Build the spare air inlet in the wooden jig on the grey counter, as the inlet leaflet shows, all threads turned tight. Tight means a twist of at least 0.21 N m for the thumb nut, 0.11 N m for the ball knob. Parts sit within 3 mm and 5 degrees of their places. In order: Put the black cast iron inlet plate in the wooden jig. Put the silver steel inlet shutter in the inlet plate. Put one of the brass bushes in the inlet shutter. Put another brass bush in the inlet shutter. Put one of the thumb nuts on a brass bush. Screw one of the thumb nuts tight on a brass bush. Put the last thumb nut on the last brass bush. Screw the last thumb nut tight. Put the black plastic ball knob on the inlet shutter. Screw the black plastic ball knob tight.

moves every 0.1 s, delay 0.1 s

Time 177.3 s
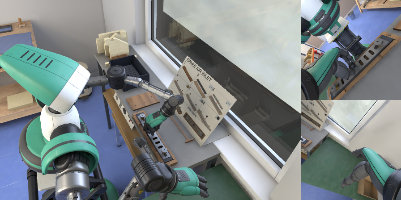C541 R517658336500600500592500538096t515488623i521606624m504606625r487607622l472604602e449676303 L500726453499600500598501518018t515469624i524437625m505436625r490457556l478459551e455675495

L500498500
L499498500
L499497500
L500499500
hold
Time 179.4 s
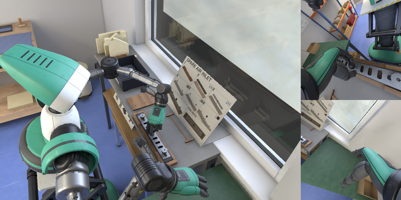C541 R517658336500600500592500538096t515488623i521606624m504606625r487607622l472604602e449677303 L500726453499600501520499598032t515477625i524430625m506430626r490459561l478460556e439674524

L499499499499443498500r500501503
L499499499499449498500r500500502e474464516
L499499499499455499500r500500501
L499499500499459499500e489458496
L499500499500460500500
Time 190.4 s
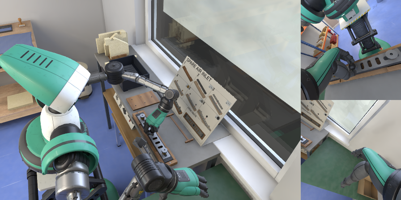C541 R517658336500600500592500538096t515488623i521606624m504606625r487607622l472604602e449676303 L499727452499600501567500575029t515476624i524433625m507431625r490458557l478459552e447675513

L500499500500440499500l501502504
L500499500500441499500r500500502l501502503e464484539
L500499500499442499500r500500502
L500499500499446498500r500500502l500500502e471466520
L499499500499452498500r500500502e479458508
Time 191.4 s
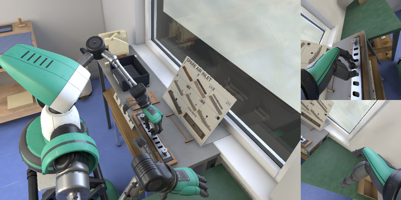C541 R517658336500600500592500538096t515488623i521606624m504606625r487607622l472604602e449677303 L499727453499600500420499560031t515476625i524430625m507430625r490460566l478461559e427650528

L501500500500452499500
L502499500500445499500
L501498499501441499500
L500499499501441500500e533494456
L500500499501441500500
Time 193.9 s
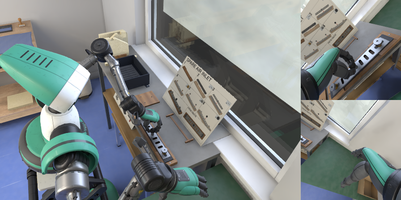C541 R517659336500600500592500538096t515488623i521606624m504606625r487607622l472604602e449677303 L499727453499600501400499490019t515469624i524435625m506436625r490459557l478459552e435651521

L499500500499547501500
L500500500499543501500e490508512
L500500500499541501500
L500500501499540500500e502523507
L500500501499542500500
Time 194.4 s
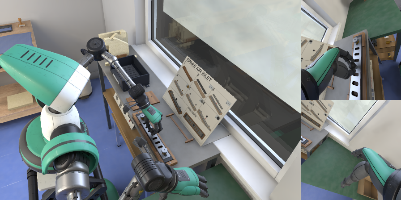C541 R517658336500600500592500538096t515488623i521606624m504606625r487607622l472604602e449676303 L499727453499600501424499565019t514469624i524436625m506436625r490458556l478459551e428655530

L500500500500545500500
L500500500500549501500e520532490
L500500500500554501500
L500500500500557500500
L500500499500559500500e535514462
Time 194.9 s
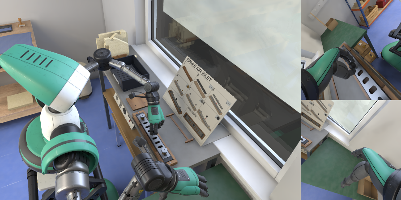C541 R517658336500600500592500538096t515488623i521606624m504606625r487607622l472604602e449676303 L499727453499600501493499600019t514470624i524436625m506436625r490458556l478459551e435671527

L500500499500559500500
L500500499501559501500e533501449
L500500499501559500500
L500500499501560500500e523496448
L499500499501549500500t500493498i499504499m500503499r500499500
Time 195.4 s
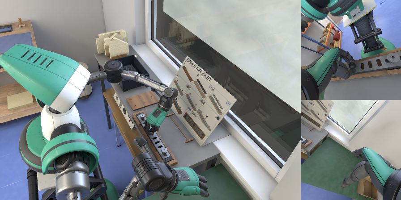C541 R517658336500600500592500538096t515488623i521606624m504606625r487607622l472604602e449676303 L499727453500600499586501551019t514470624i524436625m506436625r490458556l478459551e453675501

L500500500502527500500t500499500i500501500m500500499r500500499
L500500500502504499500t499500500i500499500m500499500r500501500
L500500501502486499500t499501500i500498500m500498500r500501500
L499500501501471499500t499501500i500497500m500497501e492500522
L500500501501456500500t500502500i500497500m500496500
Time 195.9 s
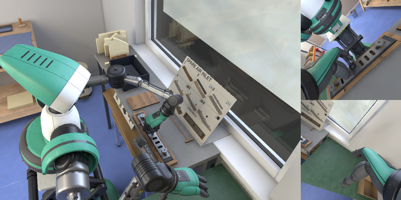C541 R517658336500600500592500538096t515488623i521606624m504606625r487607622l472604602e449677303 L499727452500600500596500527022t514473625i524435626m506436625r490459556l478459551e454675497

L500500501500445500500t501504500i500496500m500496500r500500503l500501502e478499546
L499500502500441500500t501504499r500501503l501502505
L499499502500440499500t501503499r500501507l500501504e467493551
L499499501500440499500t501501500m501499500
L500499500499441499500t500499500l500500502
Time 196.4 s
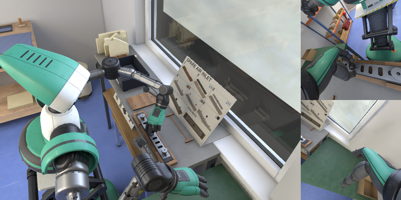C541 R517658336500600500592500538096t515488623i521606624m504606625r487607622l472604602e449676303 L499727453499600501531499595032t515477624i524430626m506431625r491460561l478460555e440673522

L500499500499442499500r500500502e466479531
L499499500499446498500t500499500r500500502e472465519
L499499500499452498500l500500502e478455508
L499499500499457499500r500500502
L500499500500460499500
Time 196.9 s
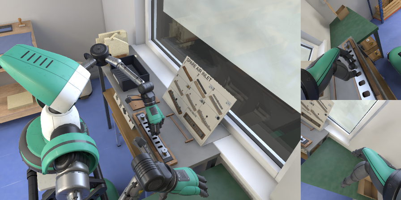C541 R517658336500600500592500538096t515488623i521606624m504606625r487607622l472604602e449676303 L499727453499600500444499583031t515476624i524430626m507430625r490460565l478460558e428657530

L499500499500462499500l501501502
L499500499500464500500e501480489
L500499500500462500500e507505497
L501499500500453500500
L501499500500445499500
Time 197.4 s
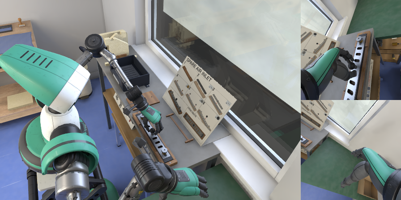C541 R517658335500600500592500538096t515488623i521606624m504606625r487607622l472604602e449676303 L499727453499600500408499538031t515476624i524430626m507430625r490460566l479461560e428649526

L500499499501442499500
L500499498501441499500
L501499499501441500500e532497452
L500500499501440500500t500497500i499504500m500503500
L500500500501440501500t500495500i499506500m500505500
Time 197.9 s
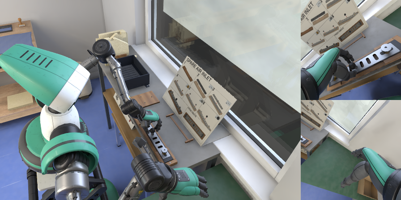C541 R517658335500600500592500538096t515488623i521606624m504606625r487607622l472604602e449676303 L499727453500600499422500437031t515476624i524430626m507430625r491460566l479461560e444648506

L499500499501446501500i500506500e522512461
L499500499500466501500t500496500i500506500m500505500
L498500499500486501500t500499500i500501500m499500500
L498500500t501496499i499503499m500502499r500500499l500500499
Lt502491498i499505498m500504498r500500497l500500498
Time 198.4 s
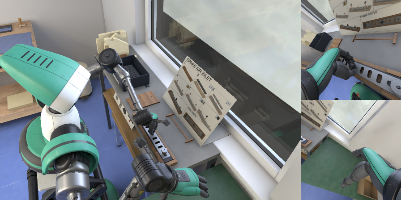C541 R517658336500600500592500538096t515488623i521606624m504606625r487607622l472604602e449676303 L499726452500600500473500404022t514472624i524435626m506434626r491460566l479461560e450651496

Lt502488497i499508498m500506498l501500497
L499500500500507500500i499508498r500500497
L499500500500518500500t501489497i498509497m500506498r500500497l501499497
L499500500500533500500e488491521
L500500500500547500500r499500497l500500498
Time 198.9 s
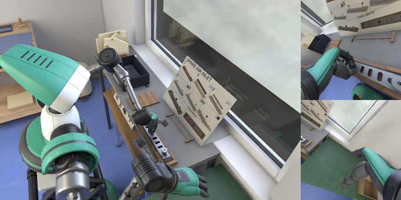C541 R517658336500600500592500538096t515488623i521606624m504606625r487607622l472604602e449676303 L499727452500600500458500409019t515470624i524436626m506436625r491460562l480461556e448650500

L499500500500556500500r499500497l500500498e476492539
L499500500500559500500
L499500500500559500500i499509498r500499497l500499498e469502545
L499500501500559500500
L499500500500555500500e471509537
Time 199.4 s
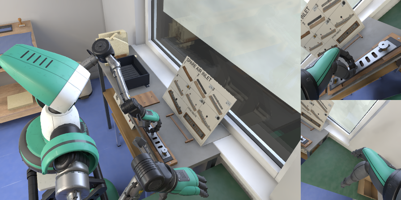C541 R517658336500600500592500538096t515488623i521606624m504606625r487607622l472604602e449676303 L499727453499600500404499472019t515470624i524436625m507436625r490460559l479460553e437648516

L499500500499550500500r500499499l500499499e478506524
L499500500499545501500
L500500501499542500500
L500500500499541500500r500499499l500499499
L500500500499540500500e502544514
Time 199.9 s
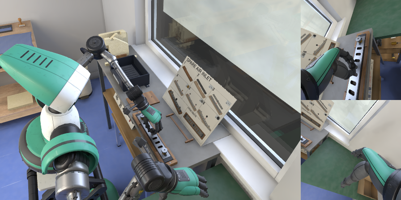C541 R517658336500600500592500538096t515488623i521606624m504606625r487607622l472604602e449676303 L499727453499600501415499553019t515470624i524436626m507436625r490459557l478459552e428652529

L500500500500543500500e508559510
L500500501500546501500e514560500
L500500501500551501500t501488497m500504499r499499500
L500500501500555501500
L500500500500558500500
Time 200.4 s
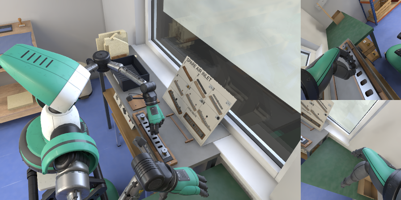C541 R517658336500600500592500538096t515488623i521606624m504606625r487607622l472604602e449676303 L499727453499600500485499599019t515471624i524437626m507437625r490458556l478458551e435678528

L501500499500559500500e536507459
L501500499500559500500e535497454
L500500499501559500500e534492449
L500500499501559500500
L500500499501560500500e524489448
